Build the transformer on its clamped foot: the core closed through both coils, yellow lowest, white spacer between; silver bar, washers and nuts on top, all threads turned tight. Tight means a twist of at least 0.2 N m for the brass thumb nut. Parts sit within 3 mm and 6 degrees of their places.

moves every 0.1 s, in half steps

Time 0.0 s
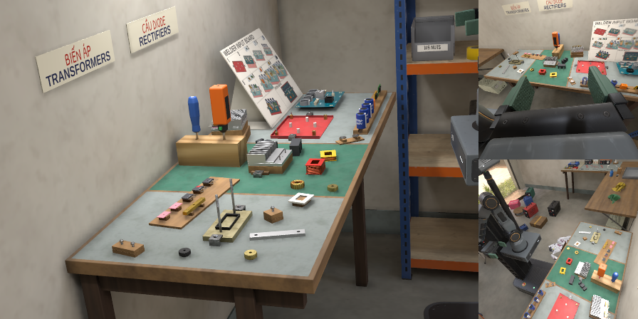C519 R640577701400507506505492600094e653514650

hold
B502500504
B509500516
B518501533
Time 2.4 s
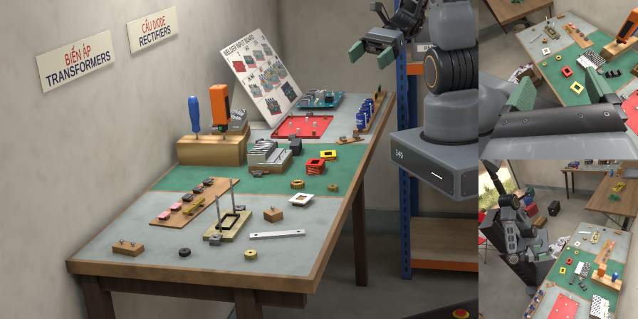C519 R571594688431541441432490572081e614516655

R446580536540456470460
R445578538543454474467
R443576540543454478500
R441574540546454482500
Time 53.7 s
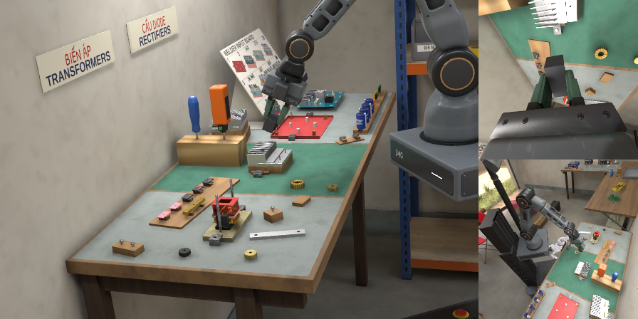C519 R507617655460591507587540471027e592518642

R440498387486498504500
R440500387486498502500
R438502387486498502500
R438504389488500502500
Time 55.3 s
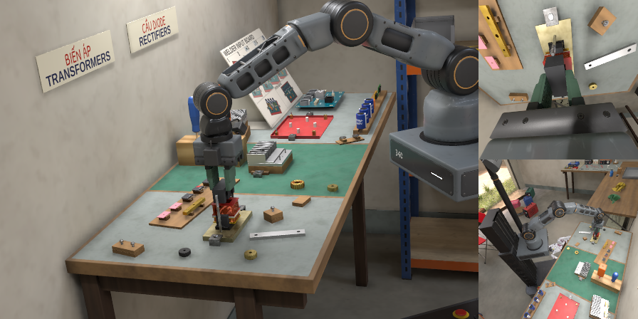C519 R475634592500600500595500468027e551555617

hold
hold
R500500500
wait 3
R500500500
R500502500
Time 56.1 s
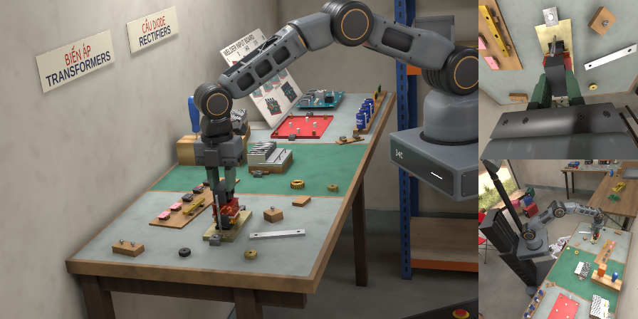C519 R475634592500600500595500468027e550555617

R500506500502500500500
R500506500
R500506500
R500506500
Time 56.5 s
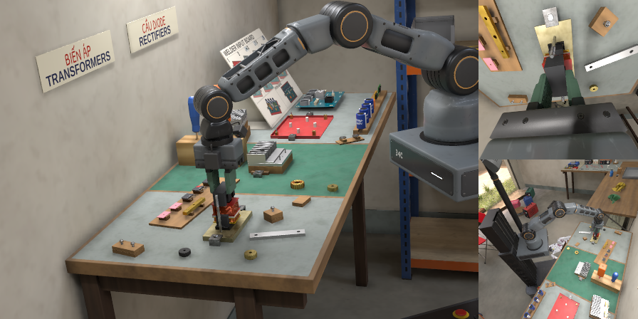C519 R475636592500600501595500468027e550556617

R500508500
R500508500
R500508500
R500508500
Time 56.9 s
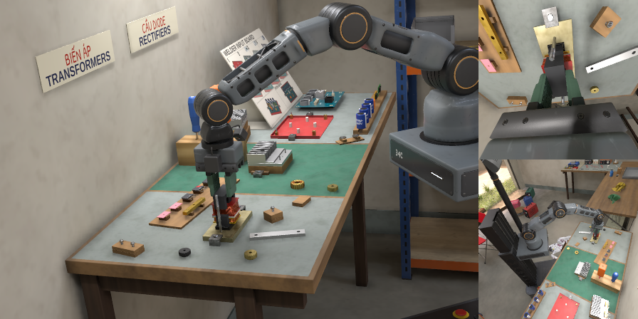C519 R475638592500600501595500468027e550557617

R500510500
R500510500
R500508502
R500508500
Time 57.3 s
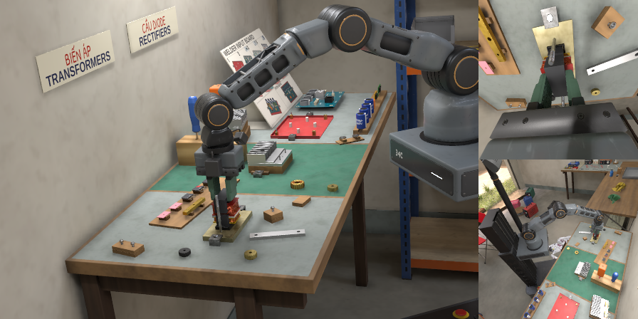C519 R475640592500600501595500468027e549558616

R500506500
R502504500
hold
R500500500
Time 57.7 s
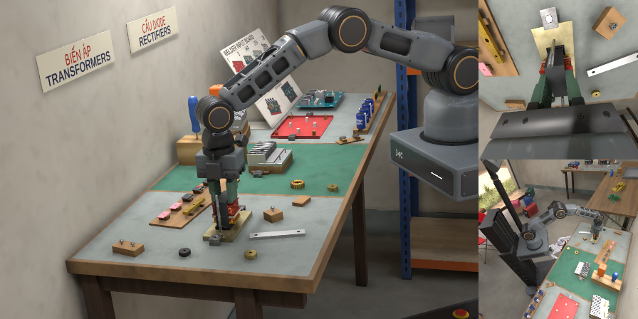C519 R475641592500600501595500468027e549559616

hold
hold
hold
R500500500500500500510
hold
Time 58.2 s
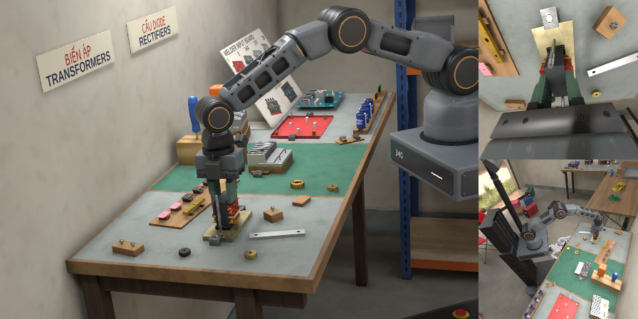C519 R475641592500600501595500468027e549559616

hold
hold
R500488502
R500466502
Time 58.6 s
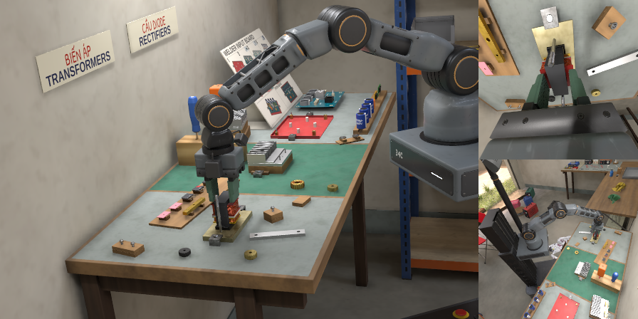C519 R475640592500600501595500468037e549559616

R505450495497506508500
R518448485489518524500
R535458475482530533500
R548474467477542535500
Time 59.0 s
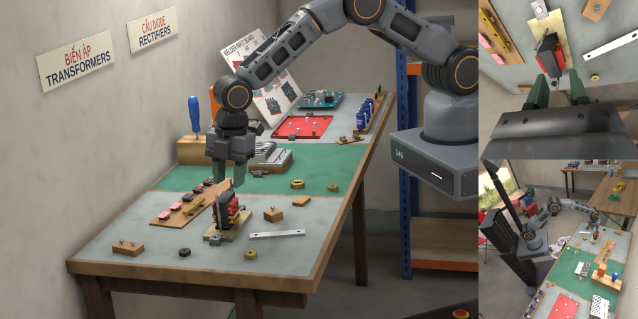C519 R480630589482598493587513453037e557545618

R553490462474550528500
R558500464470554518500
R560508466471556506500
R560516466473558496500
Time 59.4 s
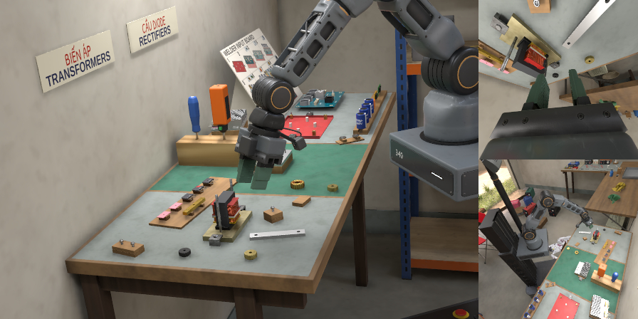C519 R490630582467593485564511424037e569534617

R554530468478560487500
R547544475483560478500
R540554482488556473500
R529558490494548473500
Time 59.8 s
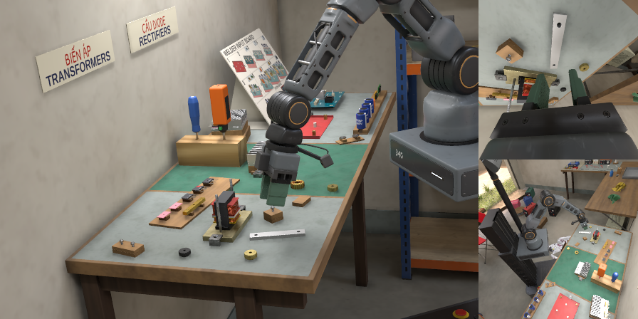C519 R501640576475596487522492403037e569535613

R517556494500540474500
R510552499503534477500
R506544499504524483500
R504532501503516490500
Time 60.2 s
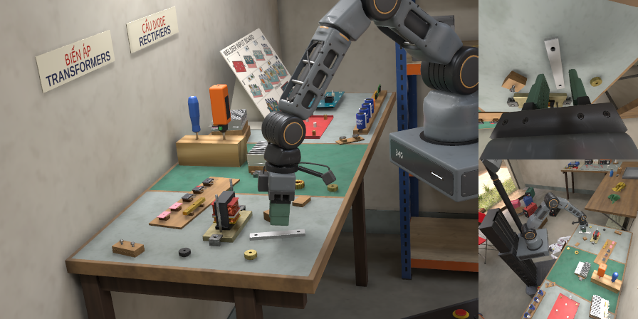C519 R503650575487599493499493400037e564542609

R502520500501510494500
hold
R500502500500500500500
hold
hold
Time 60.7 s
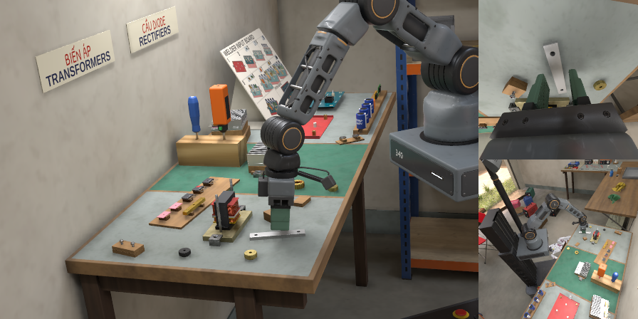C519 R503652575488599493496493400037e562544608

hold
R494502501503500495500
R490506499507500489500
R490510497508500487500
R492512499508500487500
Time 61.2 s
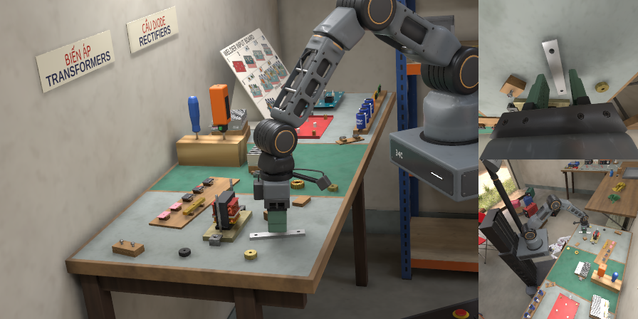C519 R502653575494600497496497400037e560548607

R496516501505500489500
R498518500503500494500
R500518500
R500516500
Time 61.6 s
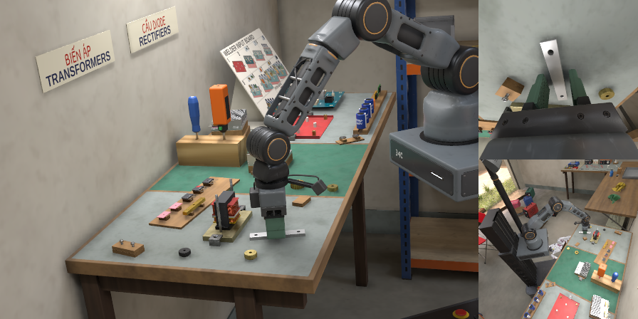C519 R501657575500600500496500400037e558552606

hold
hold
R500500500500500500476
hold
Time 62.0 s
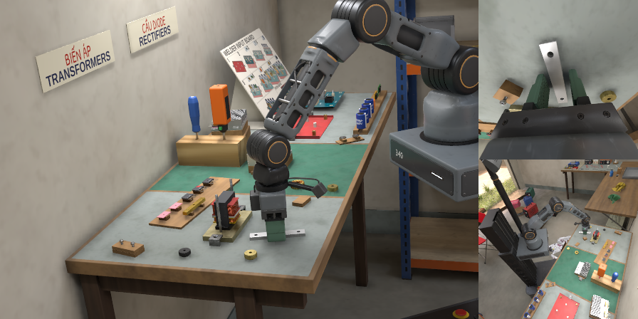C519 R501658575500600500496500400037e557553606

hold
hold
hold
hold
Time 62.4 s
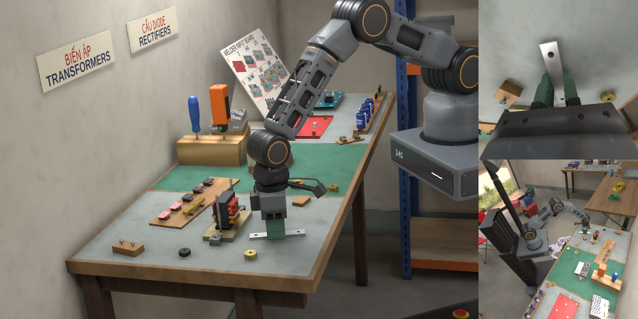C519 R501658575500600500496500400020e557553606

hold
hold
R500500500500500500492
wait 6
R500476500499496504500
R498452500495490509500
R494428499491476521500
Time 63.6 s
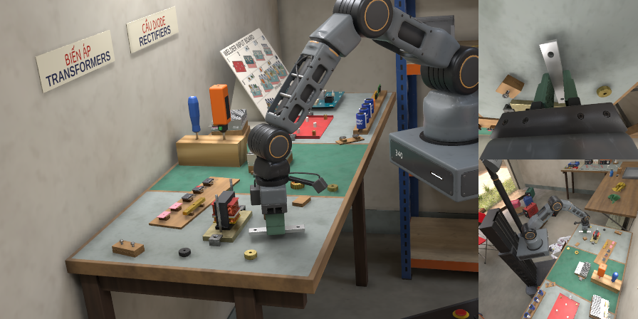C519 R501655575498600499498499400019e559549607

R490420499486462532500
R486418502489452536500
R481422507495448535500
R471430512502444530500
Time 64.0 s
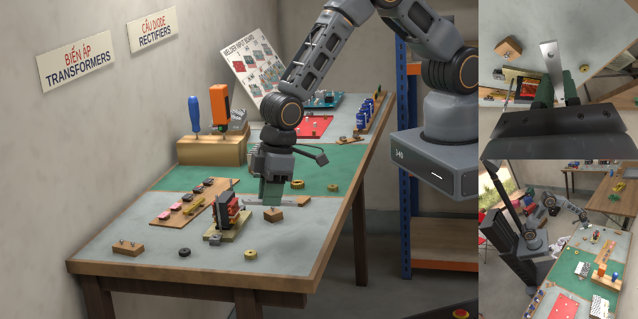C519 R498637576475596487532495405019e568536613

R464434519511442525500
R455448528520440515500
R446462534525440505500
R439480539527442494500
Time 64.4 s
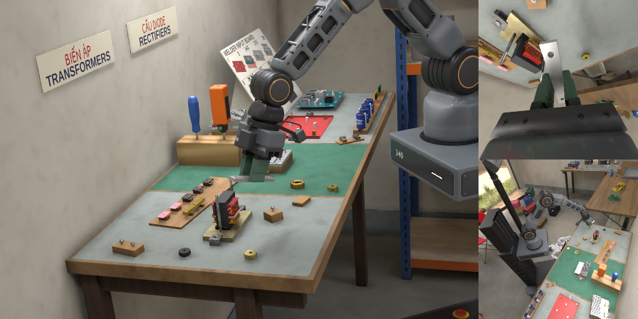C519 R489626581470594486569511428019e569534618

R437490543528446484500
R443502542525452476500
R452510535521460473500
R467522525515472474500
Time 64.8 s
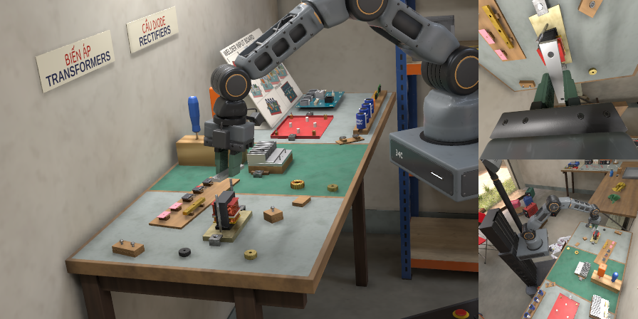C519 R479625589486599494589510455019e557545618

R480528517511482478500
R491526509506490487500
R496522503
R500512500
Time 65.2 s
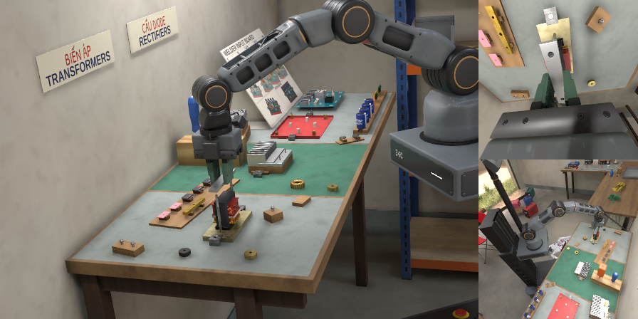C519 R475631592500600500594500467019e551554617

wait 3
R500500500
hold
hold
R500502500
R500504500
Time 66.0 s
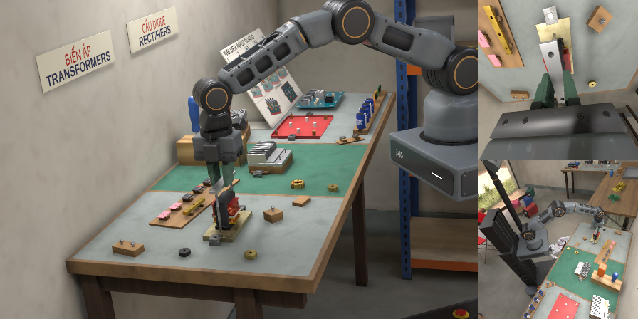C519 R475631592500600500594500467019e551555617

R500506498502500500500
R500508498
R500508500
R500510500
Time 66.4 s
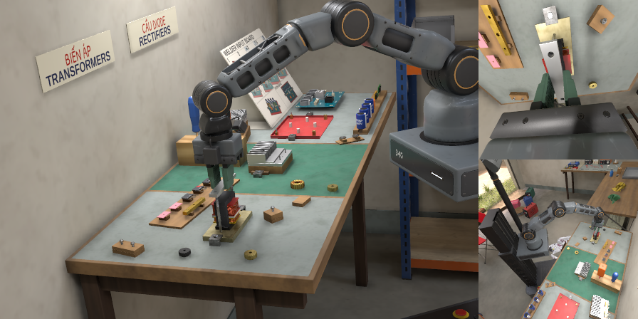C519 R475633592500600501594500467020e551555617

R500510500
R500510500
R500510500
R500510500
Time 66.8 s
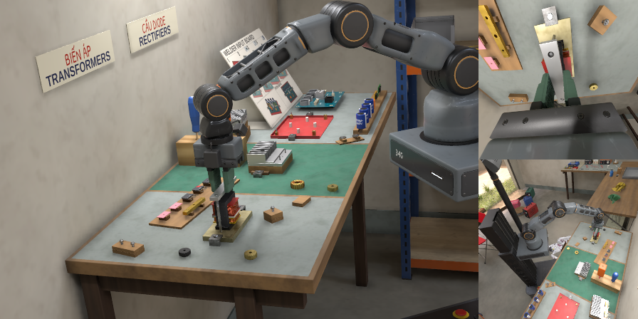C519 R475635592500600501594500467019e550556616

R500510500
R500510500
R500510500
R500510500
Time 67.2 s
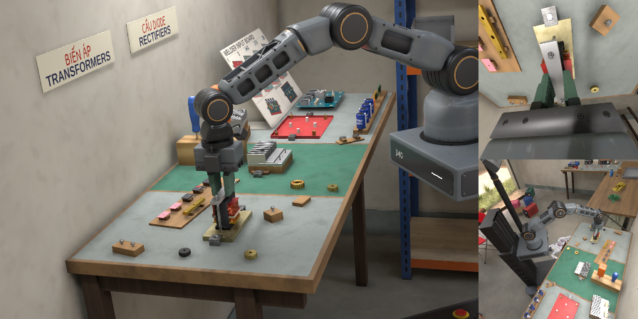C519 R475637592500600501594500467019e550557616

R500510500
hold
R500502500
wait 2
R500500500500500500510
hold
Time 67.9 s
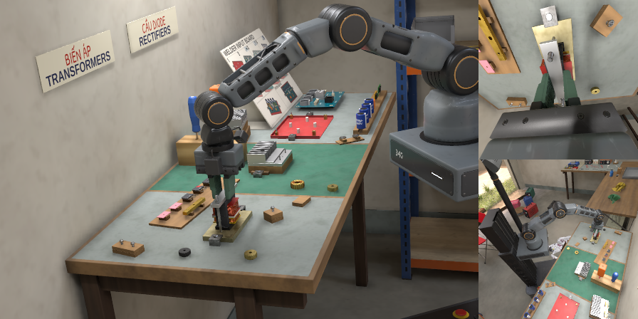C519 R475639592500600501594500467019e549558616

hold
hold
hold
hold
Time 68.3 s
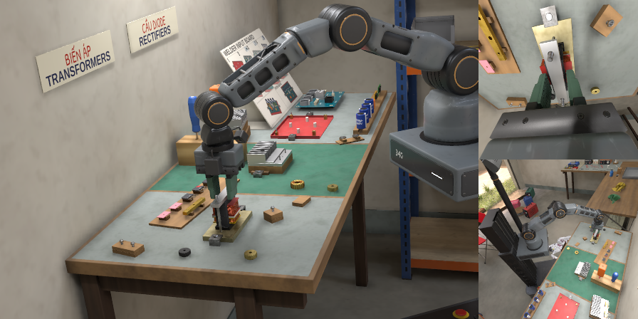C519 R475639592500600501594500467029e549558616

R500488500498500502500
R500464500497502506500
R504444512493508519500
R512434529487516536500
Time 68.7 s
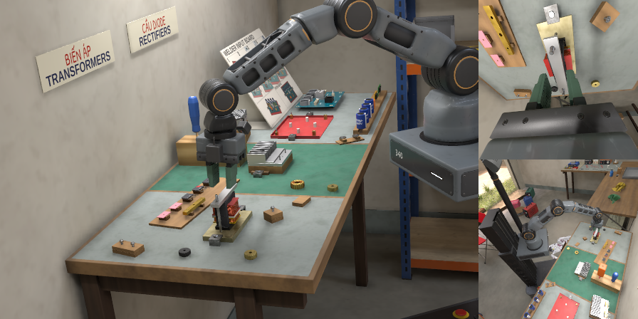C519 R475632592493600498593506465029e553551618

R527436553482524547500
R543446575480532547500
R555462591481538537500
R562476601484542518500
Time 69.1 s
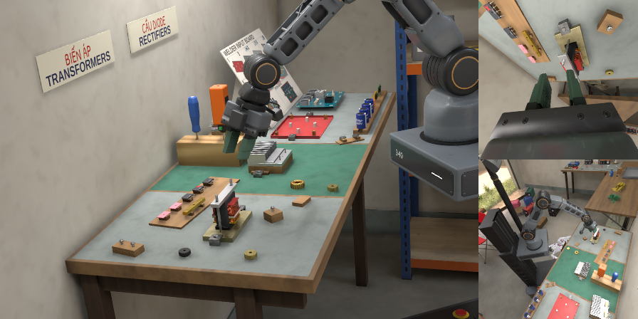C519 R485620610459591491575528440029e571529628

R565484604486546504500
R567490606488550498500
R569492606487552494500
R569496606487554494500
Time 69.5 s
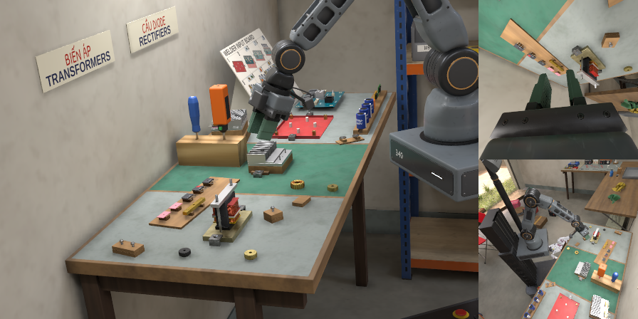C519 R497618629457590496552521418029e585521636

R567498608487558494500
R569502608487560494500
R569502608485562496500
R569504606488562498500
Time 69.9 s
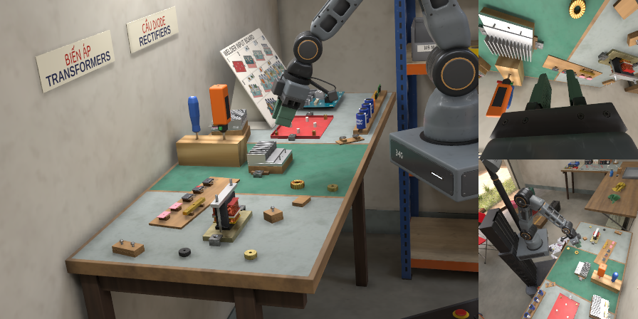C519 R512618651460591504513511401029e596517641

R567506606488562498500
R567508608488562498500
R569510608488564500500
R569512608490562501500
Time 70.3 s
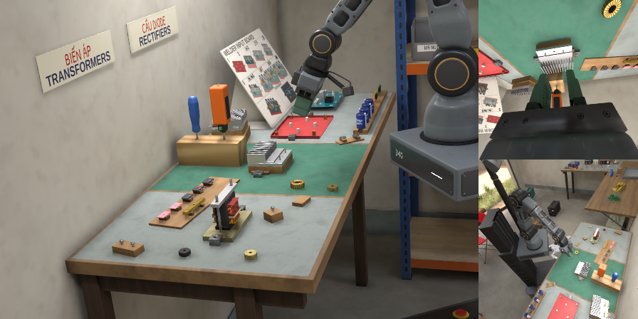C519 R526619673463592513469501405029e603515644

R569514608492560501500
R567518608494560501500
R567524606494558501500
R567530604494554503500
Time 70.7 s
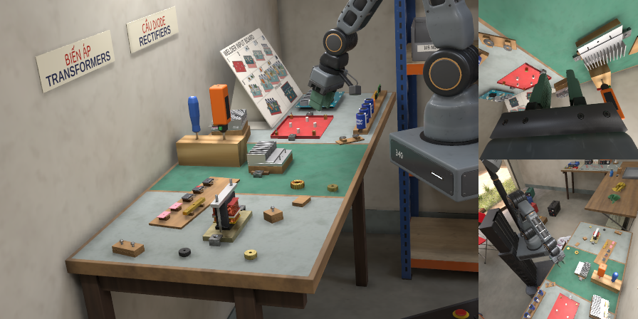C519 R541622694469592523432495427029e604516648

R566540602492552499500
R566554596484548488500
R558568583475544481500
R547578562471536478500
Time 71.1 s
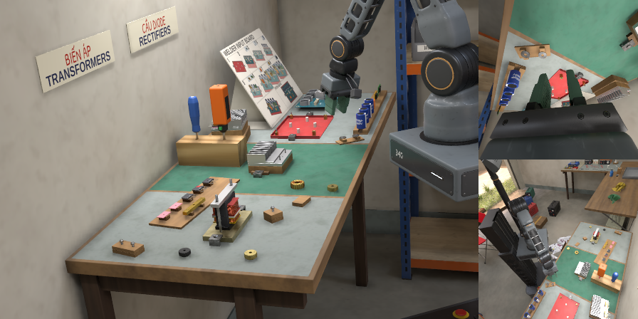C519 R556635715484597519409493458029e597520661

R534578540471528480500
R519572520477522483500
R509558509484516488500
R504540501491510493500
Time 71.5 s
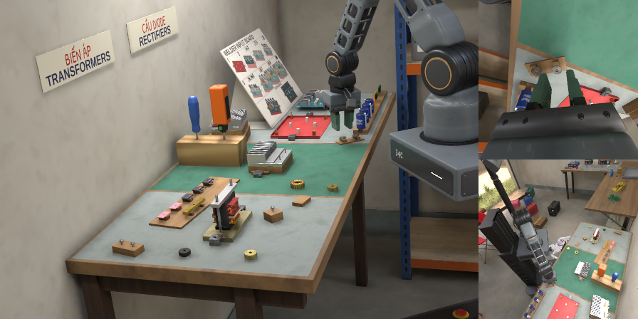C519 R559647719496600506404498472029e589529676

R502524500495504497500
hold
R500502500500500500500
hold
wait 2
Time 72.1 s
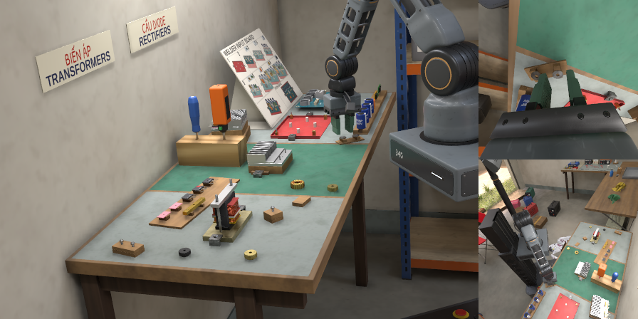C519 R560650719497600504404498474029e588531678

R500510502495500497500
R499520504491500495500
R499524504493500495500
R500518500
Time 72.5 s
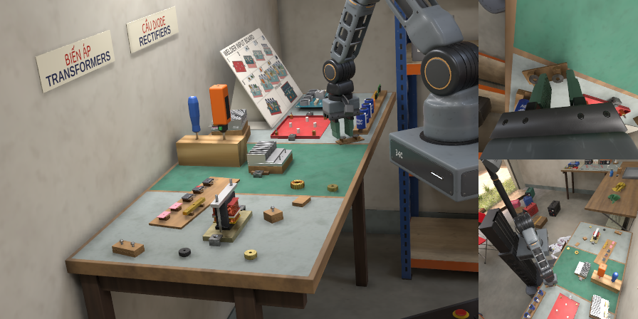C519 R560654720500600500404500474029e586533681

R500512498
R500506500
hold
hold
R500500500500500500485
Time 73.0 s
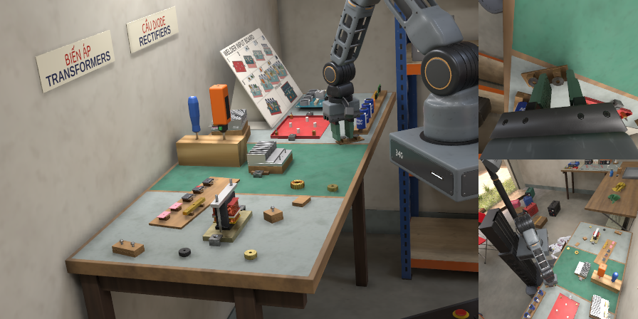C519 R560655720500600500404500474029e585534682

hold
hold
hold
hold
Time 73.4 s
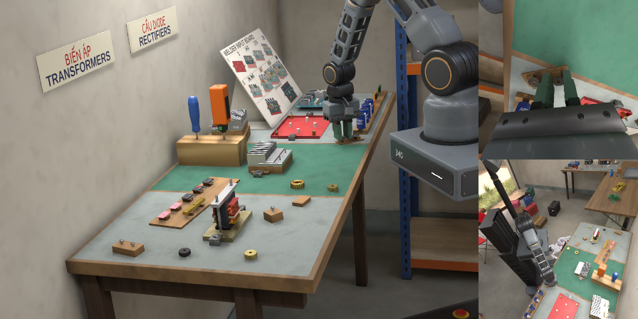C519 R560655720500600500404500474020e585534682

hold
hold
R500500500500500500494
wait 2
R498474500502500502500
R495446497507496505500
R483420480518490516500
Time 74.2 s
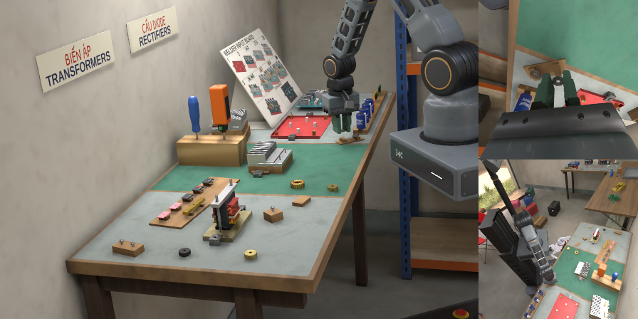C519 R559648719497600504404498472019e588531679

R468410460529486522500
R453418438532482526500
R440436417526478527500
R434456404515476522500
